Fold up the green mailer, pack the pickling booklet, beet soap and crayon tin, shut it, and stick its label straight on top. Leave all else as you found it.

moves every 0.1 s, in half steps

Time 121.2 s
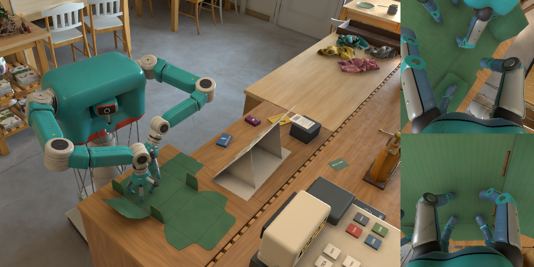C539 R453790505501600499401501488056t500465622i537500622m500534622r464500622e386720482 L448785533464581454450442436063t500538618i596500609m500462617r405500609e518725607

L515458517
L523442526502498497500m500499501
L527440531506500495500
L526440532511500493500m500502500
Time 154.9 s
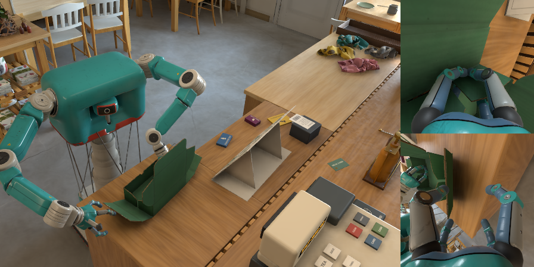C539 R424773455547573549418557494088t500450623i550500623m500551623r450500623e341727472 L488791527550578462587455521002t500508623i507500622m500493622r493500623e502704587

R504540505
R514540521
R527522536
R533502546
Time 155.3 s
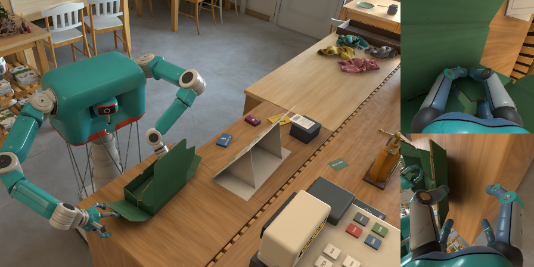C539 R427780459547573549418557494088t500450623i550500623m500551623r450500623e342730472 L488791527550578462587455521002t500508623i507500622m500493622r493500623e502704587

R533486546
R533478546498500499500
R531476544e508482496
R531480544t500499500
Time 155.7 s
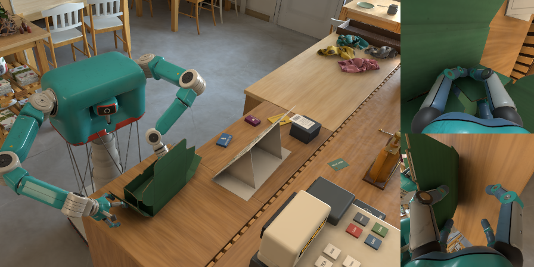C539 R433777469547574549418557493088t500450623i550500623m500551623r450500623e342728472 L488791527550578462587455521002t500508623i507500622m500493622r493500623e502704587

R533486546
R536492548
R536494548
R536494548
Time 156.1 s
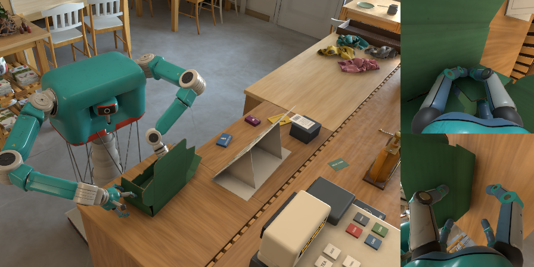C539 R441775479547573549418557493088t500449623i550500623m500551623r450500623e346727472 L488791527550578462587455521002t500508623i507500622m500493622r493500623e502704587

R534494547499500502500m500499500
R533492549491502505500t500501500
R536494551483502512500m500500499r500500501
R530502543477504517500t500505500i494500500m500494500r505500501
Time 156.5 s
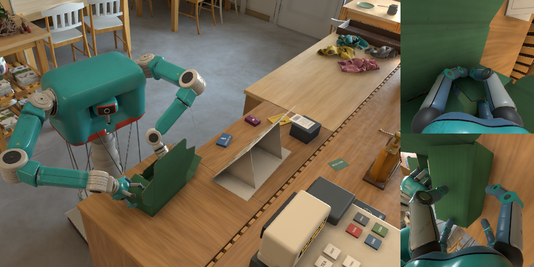C539 R447773489544578544416553490087t500450623i550500623m500550623r452500622e352724472 L488791527550578462587455521002t500508623i507500622m500493622r493500623e502704587

R518508529471506521500t500508500i488500500m500488500r513500500
R509512517470506522500t500514499i479500497m500480498r521500497
R507512508471506521500t500513498i481500497m500482497r519500497
R504516505475504516500t500498500i502500500m500502500r495500501
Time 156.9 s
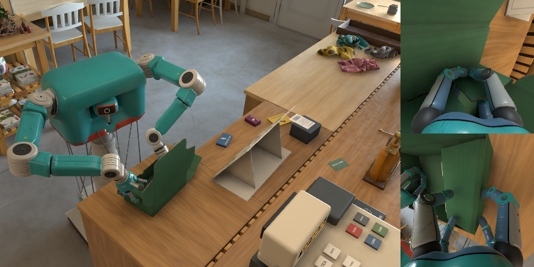C539 R449776493532591525408537485064t500462622i539500623m500540623r465500622e360717473 L488791527550578462587455521002t500508623i507500622m500493622r493500623e502704587

R504518505480502513500t500496501i503500501m500503501r491500502
R502522504488502509500i505500501m500505501r488500502
R498522499492502507500t500501500i499500500m500499500r499500500
R495518496495500504500t500506499i491500499m500491499r510500499
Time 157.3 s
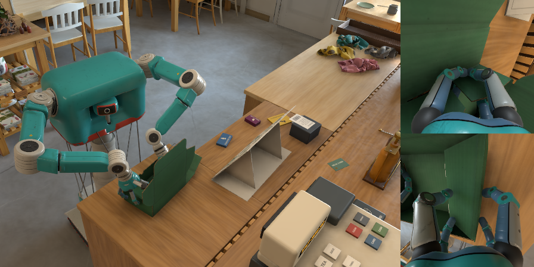C539 R449780493526595514406528483071t500458623i542500623m500543623r457500623e365715474 L488791527550578462587455521002t500508623i507500622m500493622r493500623e502704587

R497514498t500512498i482500497m500482497r521500496
R498514496t500520495i471500491m500471491r533500490
R498512496t500519494i472500490m500472490r533500488
R500512497t500508498i482500494m500483494r518500494
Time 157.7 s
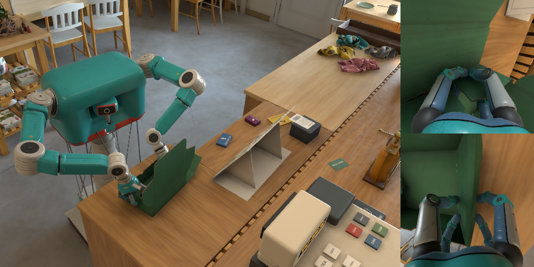C539 R448783491525596513405527483036t500477619i526500620m500527620r478500619e365717473 L488791527550578463587455521002t500508623i507500622m500493622r493500623e502704587

R503508502t500492504i505500503m500505503r492500504
R503512502i508500504m500507504r486500506
R502514501t500493504i507500504r490500505
R498512499t500502500i497500500m500497500r503500500
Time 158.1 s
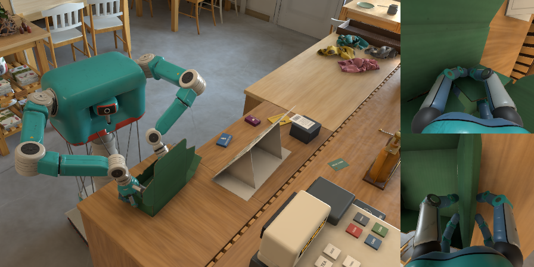C539 R448785491526596513406528482048t500470623i531500623m500531623r469500623e365718473 L488791527550578462587455521002t500508623i507500622m500493622r493500623e502704587

R495508496t500509498i486500496m500487496r516500496
R496506495t500517493i474500488m500474489r528500488
R496502495t500523488i466500480m500467481r535500479
R498502496t500522488i467500479m500468480r535500477
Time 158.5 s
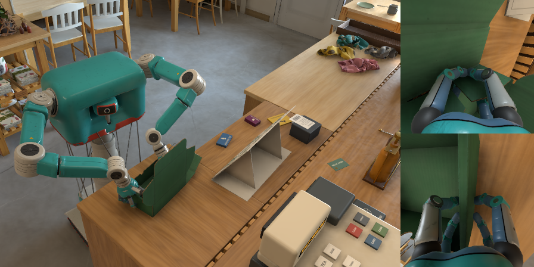C539 R448787491526596513406528482033t500477621i523500621m500524621r475500622e364719473 L488791527550578462587455521002t500508623i507500622m500493622r493500623e502704587

R498502496
R498502496r533500479
R502498501t500511493i481500487m500481488r522500485
R500498500i481500488m500482489
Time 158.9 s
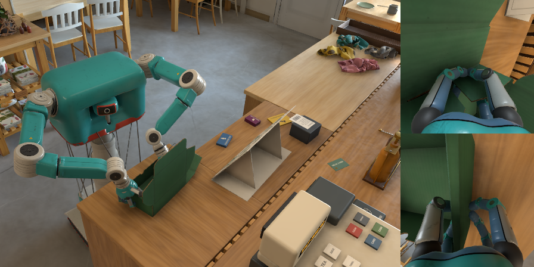C539 R447787490525596513405527482014t500486617i513500616m500513616r486500618e364719473 L488791527550578462587455521002t500508623i507500622m500493622r493500623e502704587

R500498500500500497500
R500500500496500495500t500506496i488500493m500488494r517500490
R500500500495500494500t500504497i491500495m500492496r514500492
R500500500496500492500t500506497i489500494m500490495r516500491
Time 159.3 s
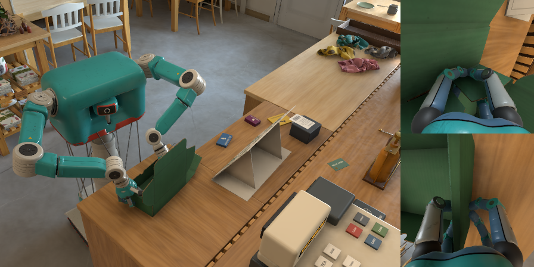C539 R447787490527596510406529482015t500485618i513500617m500513616r486500618e363718473 L488791527550578462587455521002t500508623i507500622m500493622r493500623e502704587

R500500500495500494500t500509495i486500492m500487493r519500488
R501502498493498492500t500512493i483500488m500484490r522500485e496494499
R501502498493498492500t500513492i481500487m500482489r523500483
R501502498493500492500
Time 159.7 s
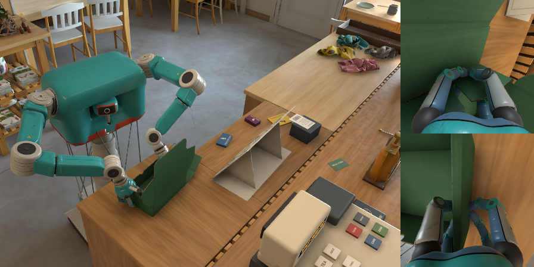C539 R447787490531595506407532480014t500485618i513500617m500513616r486500618e361717473 L488791527550578462587455521002t500508623i507500622m500493622r493500623e502704587

R501502498495500494500r523500484
R501502498496498495500m500483490
R501502498498498496500t500512492i481500486m500482489r523500485
hold
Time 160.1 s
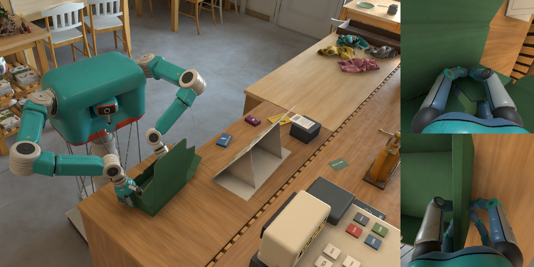C539 R447787490533594503408533481014t500485618i512500617m500513616r486500618e361717473 L488791527550578462587455521002t500508623i507500622m500493622r493500623e502704587

hold
Rt500507495i487500491m500488494r517500490 L499514502t500493496i491500495m500509495r510500494e501522496
Rt500504498i492500495m500493497r512500494 L499510502t500501500i499500500m500501500r501500500e504524498
Rt500501499i495500497m500496499r509500496 L500506503t500502500i501500500m500499500r499500500e502522497
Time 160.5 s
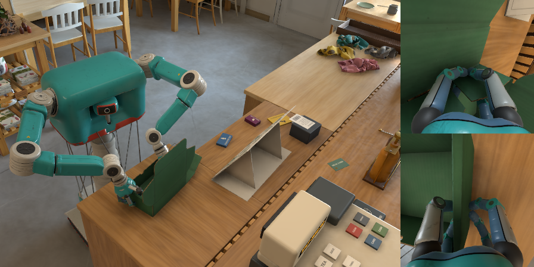C539 R447787490534594503408533481015t500484618i513500617m500513616r486500618e361717473 L488791527550578462587455521004t500509623i508500622m500492622r492500623e503705587

Rt500500499i498500499m500499501r506500498 L499502502499500494500t500503500i503500500m500497500r497500500e504520501
Rt500499500i500500499m500501502r504500499 L498492503501500498500t500503499i504500499m500496499r496500499e509512505
Rt500498500i501500500m500502502r503500499 L498478503503498502500t500508500i509500500m500491500r491500499e510502513
Rt500498501i502500501m500502501r502500499 L496450505507496511500t500510500i512500501m500489501r489500500e512476517
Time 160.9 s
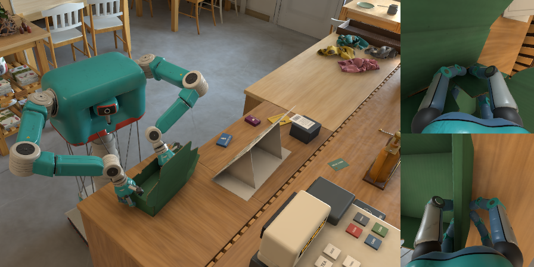C539 R447787489534594503408534480019t500482619i514500617m500514618r485500618e360717473 L487788528549580465587456521016t500515623i513500622m500486622r487500622e505707589

Rt500498501i503500502r501500500 L492426507513494520500t500507500r492500500e515452527
Rt500503501i497500501m500497500r505500499 L491414505516494525500t500503500i505500501m500496501e512444530
Ri497500500m500497500 L486418502515496529500t500495500i496500500m500504500r504500500
Ri496500499r505500499 L477430480506500532500t500496500i496500500m500505500r504500500
